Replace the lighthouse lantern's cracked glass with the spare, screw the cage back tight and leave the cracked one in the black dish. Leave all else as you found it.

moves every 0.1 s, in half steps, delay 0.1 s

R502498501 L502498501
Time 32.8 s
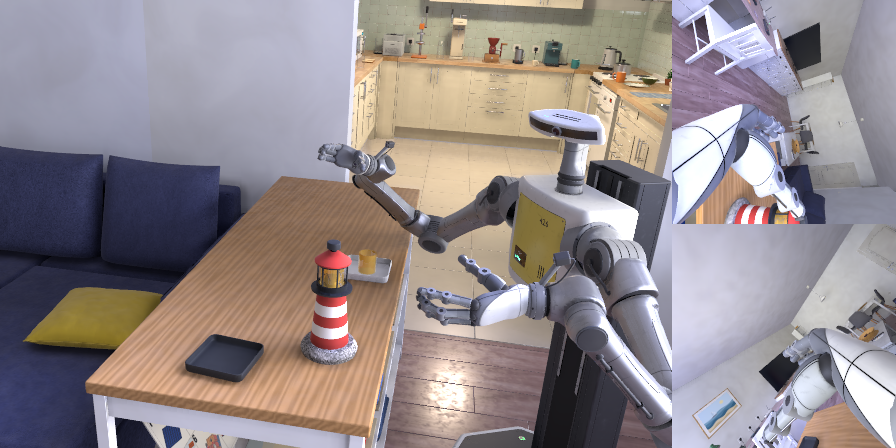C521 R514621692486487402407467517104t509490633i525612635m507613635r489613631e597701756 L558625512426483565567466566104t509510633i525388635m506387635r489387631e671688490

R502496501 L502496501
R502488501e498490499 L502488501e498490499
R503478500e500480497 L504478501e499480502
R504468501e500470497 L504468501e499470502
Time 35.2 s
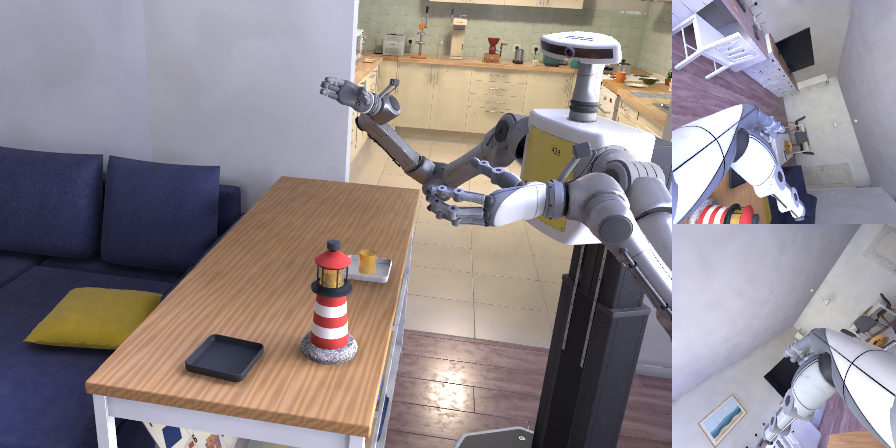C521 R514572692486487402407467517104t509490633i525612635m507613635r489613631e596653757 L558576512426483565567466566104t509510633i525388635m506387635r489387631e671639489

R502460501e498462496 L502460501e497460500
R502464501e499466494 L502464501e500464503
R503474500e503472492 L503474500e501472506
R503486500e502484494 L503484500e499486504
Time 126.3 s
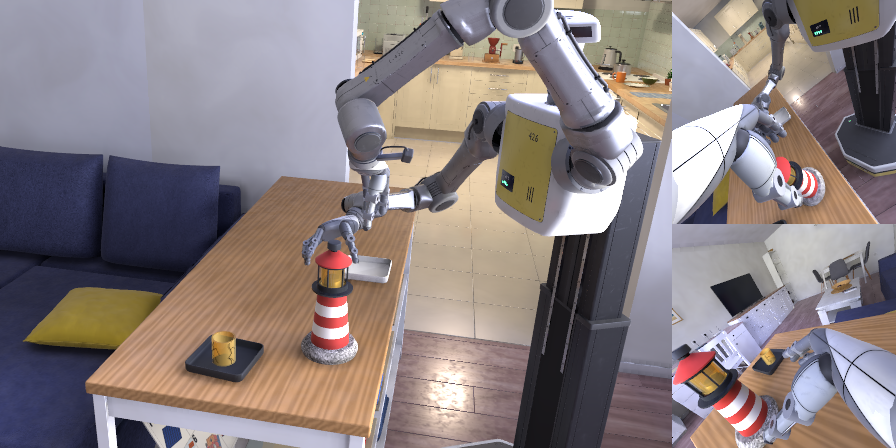C521 R508668626500547412400500500104t509490633i525610636m507613635r489613631e592656733 L528615561500600500476500403084t510499634i524399636m506399635r489398632e580507534

hold
hold
hold
hold
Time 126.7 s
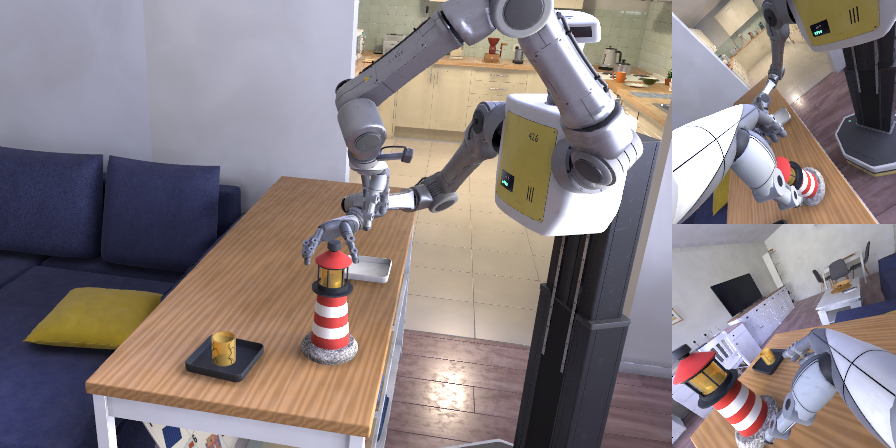C521 R508668626500547412400500500104t509490633i525610636m507613635r489613631e592656733 L528615561500600500476500403084t510499634i524399636m506399635r489398632e580507534

done
